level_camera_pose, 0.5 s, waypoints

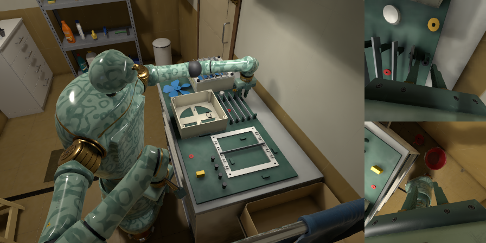R -92 666 287, 0 100 -1, -42 -1 -91, 38. L 320 791 933, 0 100 0, 97 0 25, 29. Base. Camera 1659, -3 73 68, 100 4 0
R477666322500600499458499409038 L580698483500600500597500525029 B500500500

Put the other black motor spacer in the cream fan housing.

L580704483
